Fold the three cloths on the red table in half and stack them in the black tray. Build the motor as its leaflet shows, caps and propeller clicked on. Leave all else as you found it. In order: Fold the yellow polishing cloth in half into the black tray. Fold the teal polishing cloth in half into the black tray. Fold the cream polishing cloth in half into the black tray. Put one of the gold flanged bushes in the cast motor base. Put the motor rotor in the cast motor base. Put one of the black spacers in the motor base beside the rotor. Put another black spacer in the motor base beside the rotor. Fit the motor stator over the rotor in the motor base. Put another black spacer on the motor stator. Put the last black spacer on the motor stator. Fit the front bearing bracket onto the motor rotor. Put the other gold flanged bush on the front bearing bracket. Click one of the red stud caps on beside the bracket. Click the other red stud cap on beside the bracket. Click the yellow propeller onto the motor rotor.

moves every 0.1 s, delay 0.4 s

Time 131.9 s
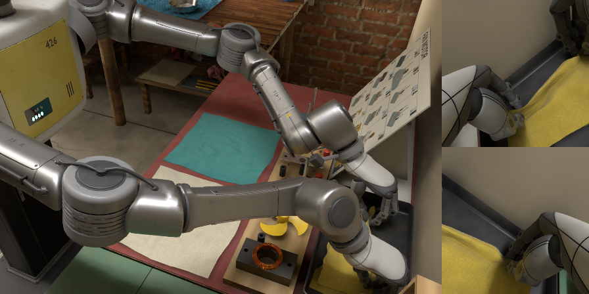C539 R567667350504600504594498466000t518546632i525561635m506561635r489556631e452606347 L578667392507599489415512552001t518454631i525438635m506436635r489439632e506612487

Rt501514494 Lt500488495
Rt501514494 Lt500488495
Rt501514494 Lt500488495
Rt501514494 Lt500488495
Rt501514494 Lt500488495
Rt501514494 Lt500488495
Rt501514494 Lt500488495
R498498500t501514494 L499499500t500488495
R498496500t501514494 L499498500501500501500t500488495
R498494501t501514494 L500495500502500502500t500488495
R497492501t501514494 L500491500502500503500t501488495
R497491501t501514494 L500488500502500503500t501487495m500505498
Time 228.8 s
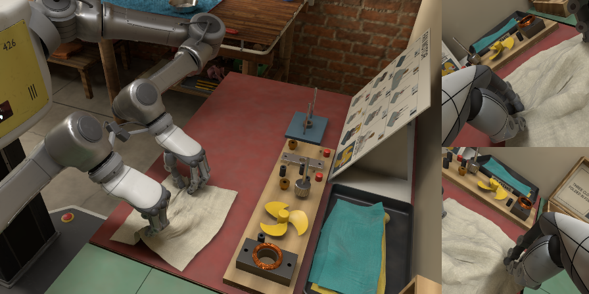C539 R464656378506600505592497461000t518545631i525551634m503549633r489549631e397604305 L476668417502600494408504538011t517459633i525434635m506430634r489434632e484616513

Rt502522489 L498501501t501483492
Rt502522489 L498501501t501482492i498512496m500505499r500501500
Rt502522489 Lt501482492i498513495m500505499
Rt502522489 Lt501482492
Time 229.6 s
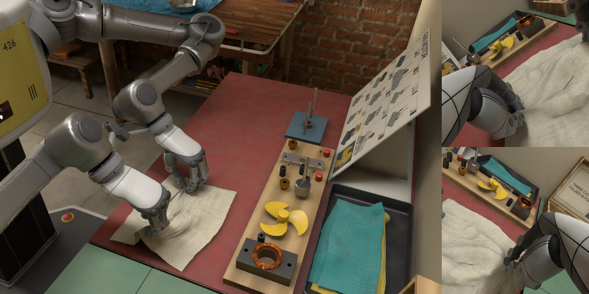C539 R464656378506600505592497462000t518545631i525551634m503549633r489549631e397604305 L476668417501600494408503539000t518453631i524438634m506436633r489438632e484616513

Rt502522489 Lt502481491m500503499
Rt502522489 Lt502481491
Rt502521490 Lt502481491
R498501501t501520491i494483492m502494497 L499500500t502481491
R496503501t501519491i494484492m502495497 L499498500t502481491
R495505501t501519492m502494497 L499496500t502481491
R495506501t501519492 L499494501t502481491r500501500
R494506501t501515494i496489494m501496497r500503500 L499493501t502481491
R494507501t500507499i497497498m501502499r500505500 L499493500t502481491
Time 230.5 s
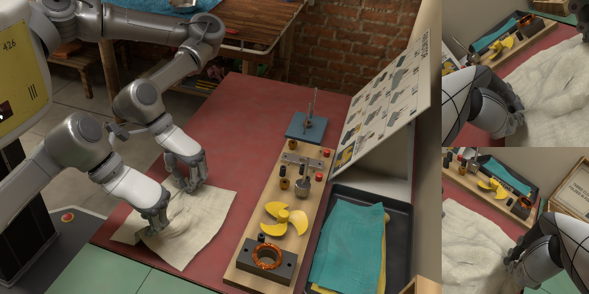C539 R464656378506600505592497462000t518544631i525551635m504549634r489550631e397604305 L476668417501600494408503538000t518453632i524438635m507438633r489440632e484616513

R495507501t499496503i498509501m501510500r500510500 L499493500t502481491
R497506502t499497503i498510501m501507500r500506500 L499493500t502481491
R497504502t499494502i500507500m500509501r500506500 L499494501t502481491
R498503501t500498501i500503501m500503501r500502500 L499494501t502481491
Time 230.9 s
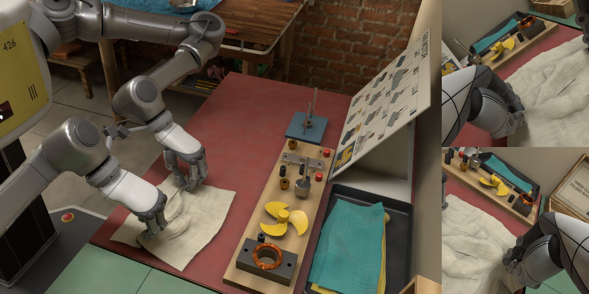C539 R462659378506600505592497461000t518545631i528550634m506551635r489552631e397606305 L476666417501600494408503538000t518453632i524438635m507438633r489441632e484615513

Rt499495500i499505500m500505500r500505500 L499495501t502481491
R499500500t500499500i499501500m500501500r500501500 L500496500t502481491
Rt499496500i499504500m500504500r500504500 Lt502481491
R499498501t499494500i500506500m500506500r500506500 Lt502481491
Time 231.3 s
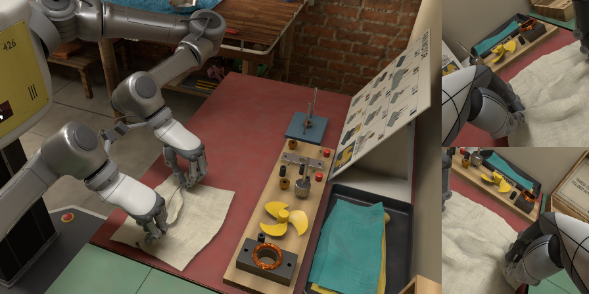C539 R461662379506600505592497462003t517541634i526560635m507561635r489561631e396608305 L476664417501600494408503539000t518452632i524438635m507438633r489441632e485613513

R499497501t498490500i500510500m500509500r500510500 Lt502481491
R499496501t498489500i500511500m500511500r500511500 Lt502481491
Rt498489500i500511500m500511500r500511500 Lt502481491
Rt498489500i500511500m500511500r500511500 Lt502481491
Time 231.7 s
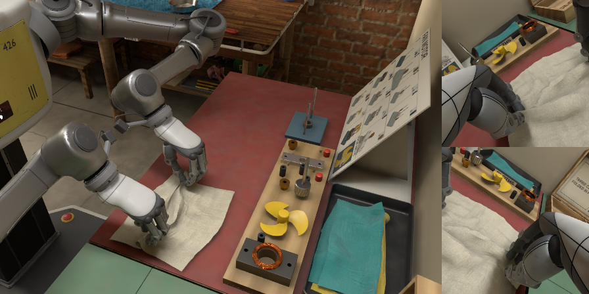C539 R461662379506600505592497461008t517538634i525563635m507563635r489563631e396609305 L476663417501600494408503539000t518452632i524438635m507438633r489441632e485613513

Rt498490500i500510500m500509500r500509500 Lt502481491
Rt499494500i500506500r500506500 Lt502481491
R499499500 Lt502481491
Lt502481491
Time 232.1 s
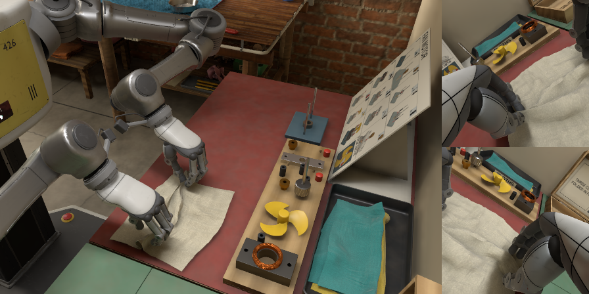C539 R461661379506600505592497462033t515526634i525575635m507576635r489576631e396608305 L476663417501600494408503539000t518452632i524438635m507438633r489441632e485613513

Lt502481491
Lt502481491
Lt502481491
Lt502481491
Lt502481491
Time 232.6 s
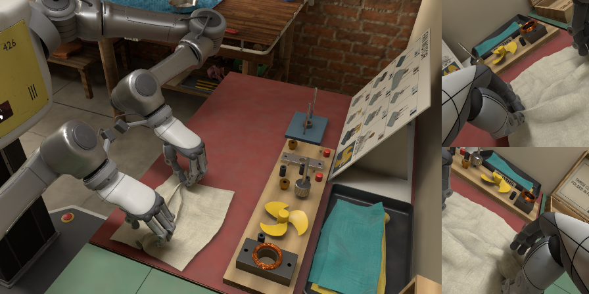C539 R461661379506600505592497461051t513517634i525584635m507584635r489585631e396608305 L476663417501600494408503539000t518452632i524438635m507438633r489441632e485613513

Lt502481491
Lt502481491
Lt502481491
R500503500 Lt502481491
R501507499 Lt502481491
R500509499 Lt502481491
R500509500 Lt502481491
R499509500 Lt502481491
R499508500e500503501 Lt502481491
R499505501 Lt502481491
Lt502481491
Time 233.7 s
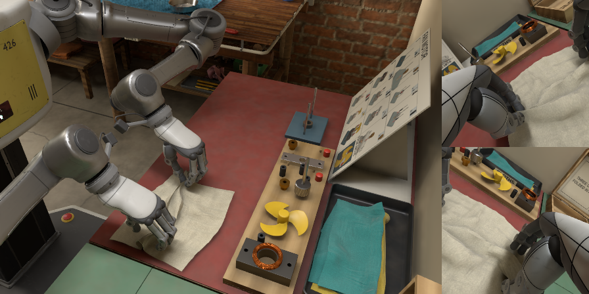C539 R461663378505600505592497461051t513517634i525584635m507584635r489585631e396610305 L476663417501600494408503539000t518452632i524438635m507438633r489441632e485613513

Lt502481491
Rt501504500i500499500m500499500r500499500 Lt502481491
Rt501507500i500495500m500495500r500495500 Lt502481491
Lt502481491
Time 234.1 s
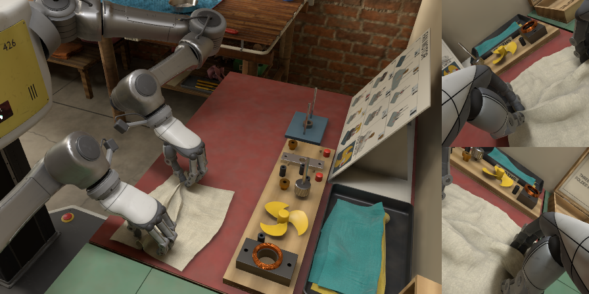C539 R461667378506600505592497461051t513517634i525584635m507584635r489585631e396612305 L476663417501600494408503539000t518452632i524438635m507438633r489441632e485613513

Rt501505500i500495500m500495500r500495500 Lt502481491
Rt501504500i500495500m500495500r500495500 Lt502481491
Rt501504500i500495500m500495500r500495500 Lt502481491
Rt501504500i500495500m500495500r500495500 Lt502481491
Rt501504500i500495500m500495500r500495500 Lt502481491
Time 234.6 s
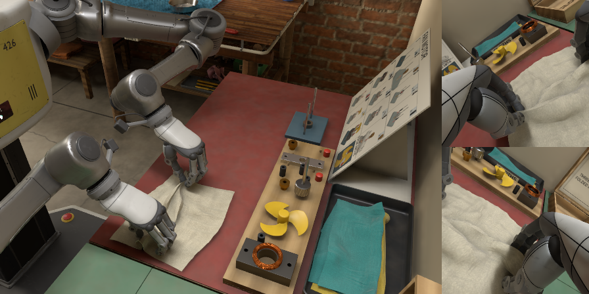C539 R461667378506600505592497461043t514522634i525582635m507582635r489582631e396612305 L476663417501600494408503539000t518452632i524438635m507438633r489441632e485613513

Rt501504500i500495500m500495500r500495500 Lt502481491
Rt501504500i500495500m500495500r500495500 Lt502481491
Rt501504500i500495500m500495500r500495500 Lt502481491
Rt501504500i500495500m500495500r500495500 Lt502481491
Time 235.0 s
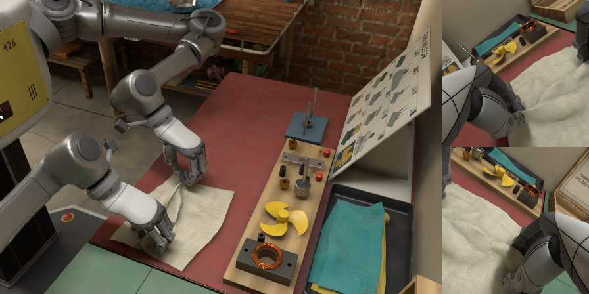C539 R461667378506600505592497461031t515528634i525575635m507575635r489576631e396612305 L476663417501600494408503539000t518452632i524438635m507438633r489441632e485613513

Rt501504500i500495500m500495500r500495500 Lt502481491
Rt501504500i500495500m500495500r500495500 Lt502481491
Rt501504500i500495500m500495500r500495500 Lt502481491
Rt501504500i500495500m500495500r500495500 Lt502481491
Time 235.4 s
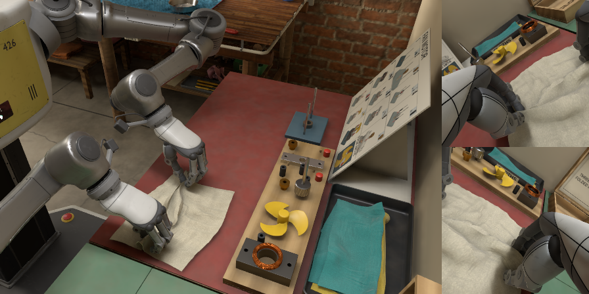C539 R461667378506600505592497461020t516532634i525569635m507569635r489569631e396612305 L476663417501600494408503539000t518452632i524438635m507438633r489441632e485613513

Rt501504500i500494500m500495500r500495500 Lt502481491
Rt501504500i500494500m500495500r500495500 Lt502481491
Rt501504500i500494500m500495500r500495500 Lt502481491
Rt501505500i500493499m500494500r500495500 Lt502481491
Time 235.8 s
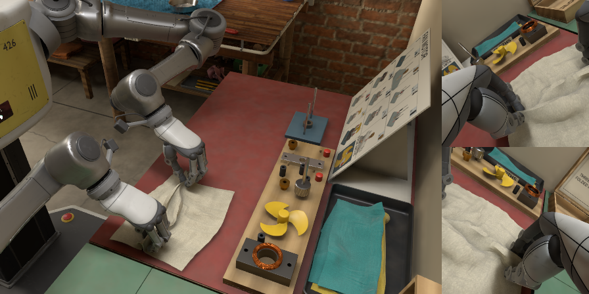C539 R461667378506600505592497461009t516537634i525563636m507562635r489563631e396612305 L476663417501600494408503539000t518452632i524438635m507438633r489441632e485613513

Rt501506499m500494499r500495500 Lt502481491
Rt501507498i499494498m500497498r500496500 Lt502481491
Rt502520493i497489496m499493496 Lt502481491
Rt504530488i495484493m499490494 Lt502481491
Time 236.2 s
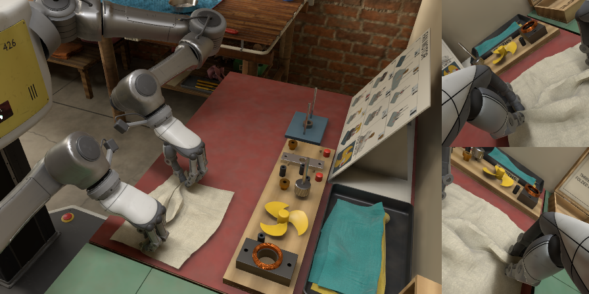C539 R461667378506600505592497461001t517540635i525557636m507557636r489557631e396612305 L476663417501600494408503539000t518452632i524438635m507438633r489441632e485613513

Rt504534485i495482492m499488494 Lt502481491
Rt504534485i494483492 Lt502481491
Rt504534485 Lt502481491
Rt504534485 Lt502481491
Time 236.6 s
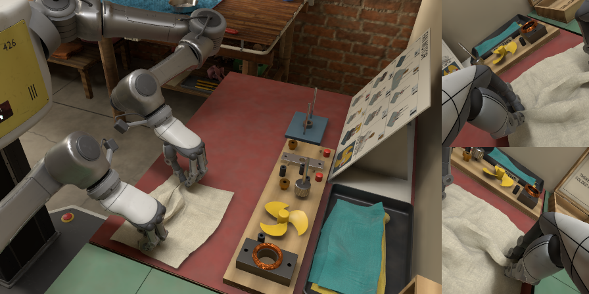C539 R461667378506600505592497461000t517539636i526554636m507556637r489552632e396612305 L476663417501600494408503539000t518452632i524438635m507438633r489441632e485613513

Rt504534485 Lt502481491
Rt504533486 Lt502481491
Rt504533486 Lt502481491
Rt504533486 Lt502481491
